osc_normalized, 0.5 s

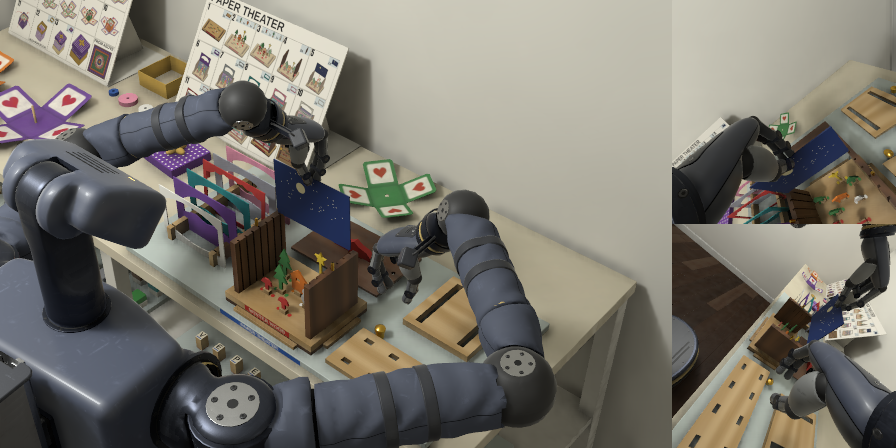R 528 -160 993, 0 0 -100, 13 99 0, 28, tips 15 25 125, 24 68 126, 6 68 125, -10 40 66, -22 39 59. L 606 62 1078, 8 -1 -100, -98 18 -8, 0, tips 16 -41 125, 24 -54 125, 7 -53 126, -10 -43 56, -22 -42 51. Base. Camera -488 -757 2066, 64 45 -62, 57 -82 -1

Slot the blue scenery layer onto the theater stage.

[0.000, 0.000, 0.000, 0.000, 0.000, 0.000, 0.41, 0.000, 0.000, 0.000, 0.000, 0.000, 0.000, 0.000, 0.000, 0.000, 0.000, 0.000, 0.000, 0.000, 0.000, 0.000, 0.004, -0.015, -0.073, 0.023, 0.017, -0.001, 1.00, 0.000, 0.000, 0.000, 0.000, 0.000, 0.000, 0.000, 0.000, 0.000, 0.000, 0.000, 0.000, 0.000, 0.000, 0.000, 0.000, 0.000, 0.000]
